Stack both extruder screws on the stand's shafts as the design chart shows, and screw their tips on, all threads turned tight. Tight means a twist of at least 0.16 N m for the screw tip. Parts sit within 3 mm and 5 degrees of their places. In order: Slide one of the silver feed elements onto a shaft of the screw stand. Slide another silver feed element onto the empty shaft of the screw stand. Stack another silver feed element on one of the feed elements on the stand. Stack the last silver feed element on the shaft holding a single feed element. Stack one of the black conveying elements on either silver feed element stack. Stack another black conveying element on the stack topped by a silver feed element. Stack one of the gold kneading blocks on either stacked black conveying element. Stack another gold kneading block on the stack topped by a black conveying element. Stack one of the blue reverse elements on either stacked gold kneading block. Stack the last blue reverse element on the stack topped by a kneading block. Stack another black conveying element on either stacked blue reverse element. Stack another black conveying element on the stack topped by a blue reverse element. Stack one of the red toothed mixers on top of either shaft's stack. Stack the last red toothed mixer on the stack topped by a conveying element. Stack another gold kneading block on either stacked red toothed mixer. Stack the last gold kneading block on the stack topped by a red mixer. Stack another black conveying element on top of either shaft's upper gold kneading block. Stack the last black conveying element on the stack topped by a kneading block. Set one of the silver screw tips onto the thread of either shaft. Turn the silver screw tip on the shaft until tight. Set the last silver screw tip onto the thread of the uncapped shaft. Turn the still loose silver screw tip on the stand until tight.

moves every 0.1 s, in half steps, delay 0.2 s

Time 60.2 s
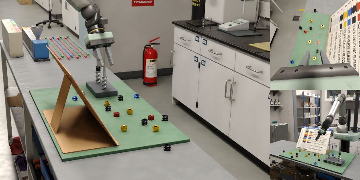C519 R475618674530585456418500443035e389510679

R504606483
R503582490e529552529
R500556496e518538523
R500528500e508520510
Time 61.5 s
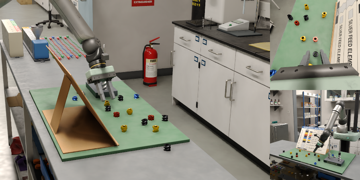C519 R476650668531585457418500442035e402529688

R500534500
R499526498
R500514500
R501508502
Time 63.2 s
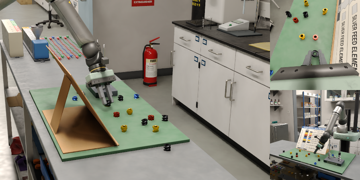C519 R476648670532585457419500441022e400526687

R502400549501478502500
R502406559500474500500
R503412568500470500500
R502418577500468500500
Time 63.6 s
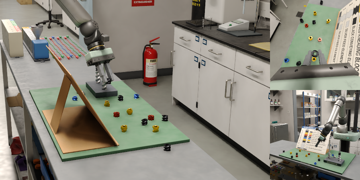C519 R476627679537585462429500430022e391513681

R503424583500466500500
R499430589500464500500
R498438591500464500500
R497446589500464500500e480488504
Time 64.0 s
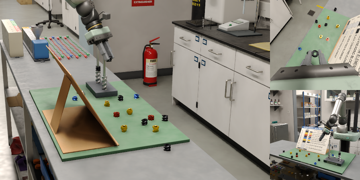C519 R477609696545585473448500414022e384506678

R496462577500470500500
R495476558500480500500
R497488529500490500500
R499496509
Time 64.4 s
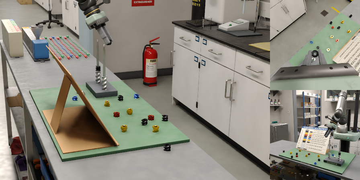C519 R475599714551585484470500405022e381504678

hold
hold
R486502503
R474506506
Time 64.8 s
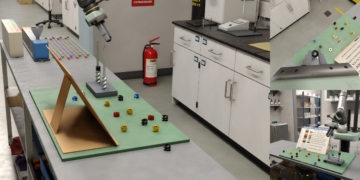C519 R475598716551585485473500404022e381504678

R477510507
R487516505
R494522502
R497526499
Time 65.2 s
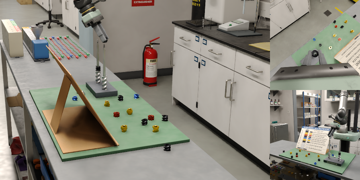C519 R471600717551585485473500404022e379503679

R500530500
R500534500
R500544500
R500556500
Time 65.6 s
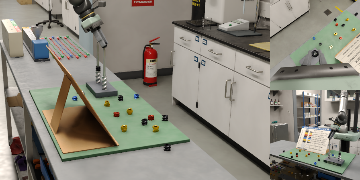C519 R471606717551585485473500404022e381505682

R502572499
R500586500
R500586500
R500576500
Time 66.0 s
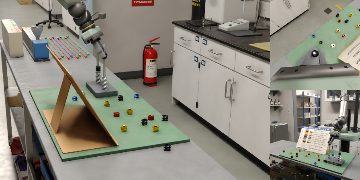C519 R471622717551585485473500404022e385512688

R500560500
R500544500
R502524499
R500508500502500499513
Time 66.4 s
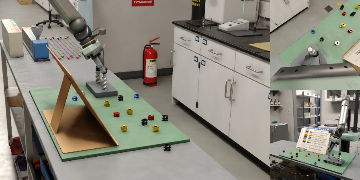C519 R471635717551585485473500404022e387518694

R500502500
hold
hold
hold
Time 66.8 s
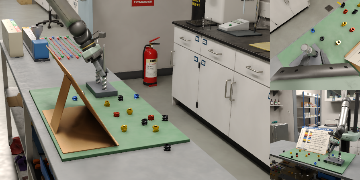C519 R471637717551585486473500404035e388520695

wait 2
R482488503500502500500
R460478503499508498500
R445474481498520494500
R444480451494532491500
R472496419494540490500
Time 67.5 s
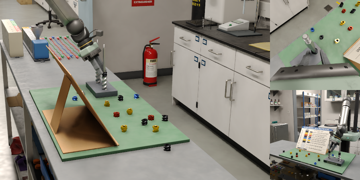C519 R465633717552584483468501405035e381516697

R506514396494542490500
R536528391494540491500
R554530397493534494500
R566530405493530494500
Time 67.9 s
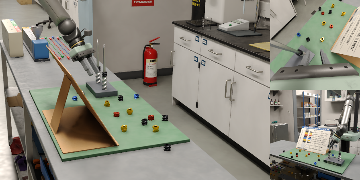C519 R462634699550579465442500418035e380518700

R574530410496526495500e562554493
R579530417496522495500e565556485
R583528422496518495500
R581526429497514497500
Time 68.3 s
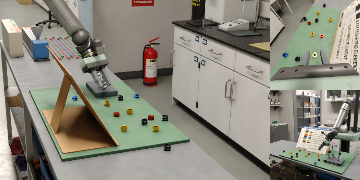C519 R477641678544576452426500433035e394529698

R576524437497510499500
R561518452497508499500
R543512468
R522506485499502498500
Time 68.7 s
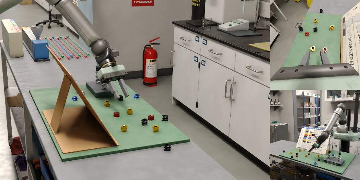C519 R494646663540574445419500441035e408540690

hold
hold
hold
R500510500
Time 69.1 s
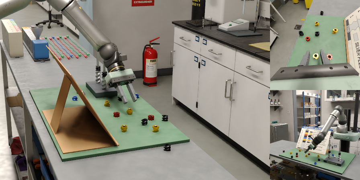C519 R498648660539573444418500443035e409542689

R499522503
R499534503
R499536503
R498534501
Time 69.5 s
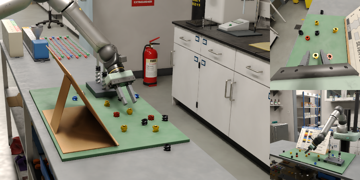C519 R498650661539573444418500443035e410544689

R500526500
R500516500
R500508500500500500465
R500502500
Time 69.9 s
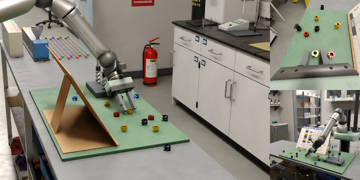C519 R498657661539573444418500443035e412550691

hold
hold
R500498500
R501482502
R499460503
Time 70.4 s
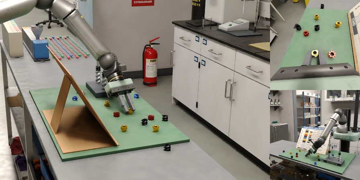C519 R498658661539573444418500443021e412550691

R496434510500498500500
R491414521
R487398537500498500500
R483392550500498500500
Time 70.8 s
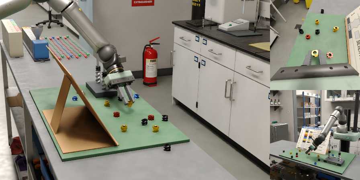C519 R497647662540573444419500442021e409544690

R479394560500496500500
R475400568500496500500
R472408576500496500500
R470414583500496500500
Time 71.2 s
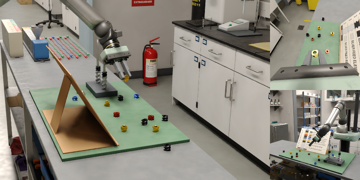C519 R493624674542573446420500440021e400528689

R468420588498496501500
R464430594498496501500
R460440600500496500500
R456448601500496500500
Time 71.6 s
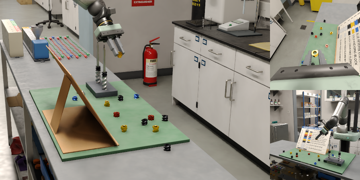C519 R485604695543573447423500437022e388517691

R454462606500496500500e466502535
R450476608500496500500e469510540
R448492607500496500500
R450504602500496500500
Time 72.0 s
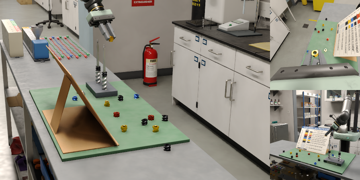C519 R474595718545573449425500434022e381517698

R458514583
R467516558500498500500
R483510528
hold
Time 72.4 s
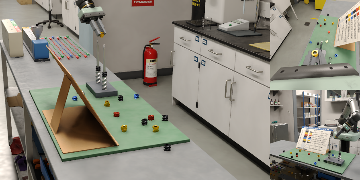C519 R465597736546573449426500433022e378522706

hold
hold
R493500509
R485504517
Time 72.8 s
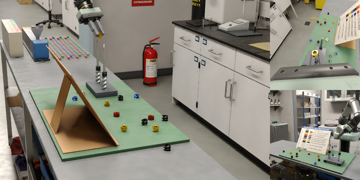C519 R464597737546573450426500433022e377523707

R487510516
R493514509
R497520503
R498526501
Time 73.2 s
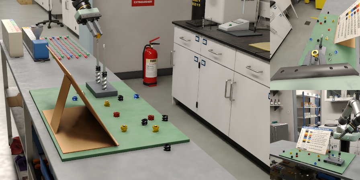C519 R462599740546573450426500433022e377524708

R500532500
R500534500
R500540500
R500548500
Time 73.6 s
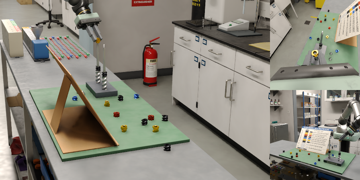C519 R461606740546573449426500433022e377527710

R502560499
R502570499
R502572499
R500564500
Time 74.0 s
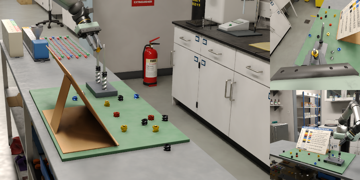C519 R461618741546573449426500433022e379532713

R502550499
R502538499
R502522499
R502508499500500500514
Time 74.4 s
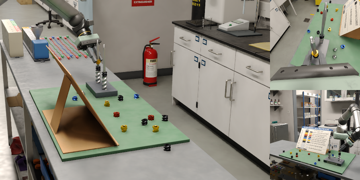C519 R461630741546573449426500433022e381539716

hold
hold
hold
hold
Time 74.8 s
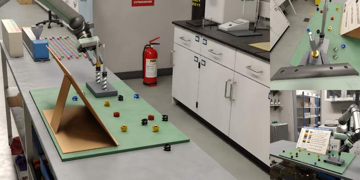C519 R462631740546573449426500433036e381539716

hold
hold
hold
R499500503
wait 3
R490480508500498500500
R480456519500496500500
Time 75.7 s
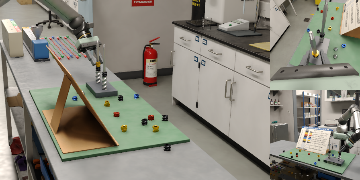C519 R461631741546573449426500433036e381539716

R472426528500494500500
R471408531500494500500
R483392516500494500500
R501386491500494500500
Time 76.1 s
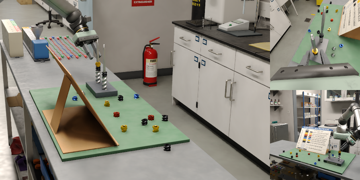C519 R457619745548573451429500430036e376531714

R525400455500496500500
R544420427501496502500
R555446405
R556466396503498503500
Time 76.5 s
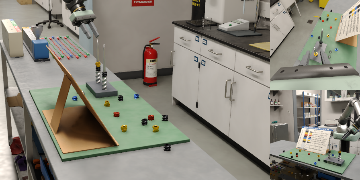C519 R459597740550573453431500427036e374517704

R556484392504498505500e511464446
R555492390504498505500
R555500390504498505500
R555506390504496505500
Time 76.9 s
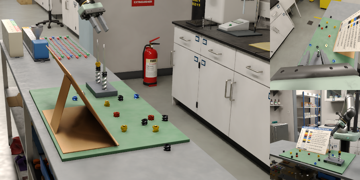C519 R471590717548576456433500426036e377509692

R555512390504496505500
R555514390504496505500
R553520391504496505500
R554526392504496505500
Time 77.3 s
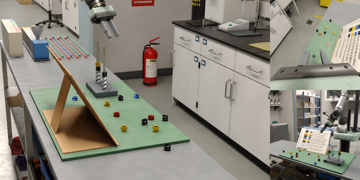C519 R484592693546579460435500424036e384506680

R553534395504494505500
R553538395503494503500
R551542396503494503500
R550550398504496505500
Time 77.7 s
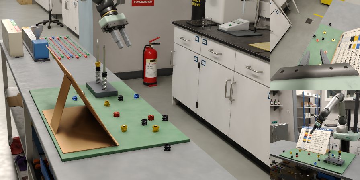C519 R496598670545582464438500422036e393509670

R549558401503496503500
R547566406503496501500
R543574414503496501500
R543584418503496501500
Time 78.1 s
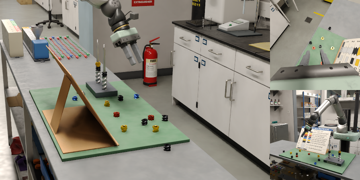C519 R507610648544584467440500420036e405517658

R540590422
R537594430500498500500
R532594440
R527586448500498500500
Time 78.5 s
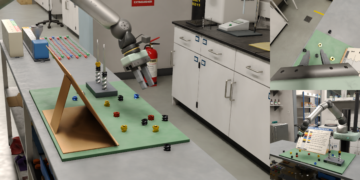C519 R516629630543585469442500419036e417531649

R519568460
R513548473
R506524489
R503508497
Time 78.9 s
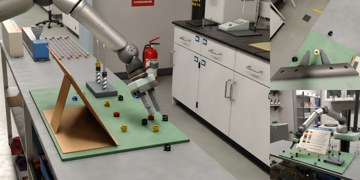C519 R521646619543585470443500418036e423544643

hold
hold
R498510501
R496522501
